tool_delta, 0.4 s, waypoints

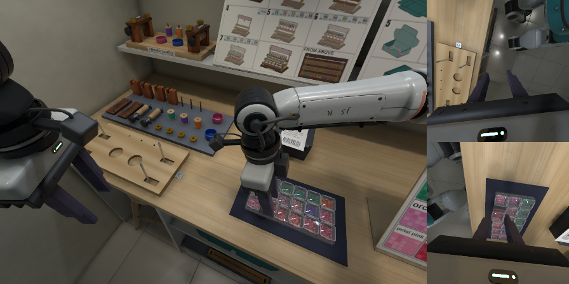R 139 418 198, 29 95 -13, 42 -1 91, 38. L -218 320 152, 0 100 0, -1 0 -100, 51. Base. Camera 482, 0 72 69, 100 0 0

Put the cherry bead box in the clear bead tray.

R502500502499501498494 L500500500 B500500500
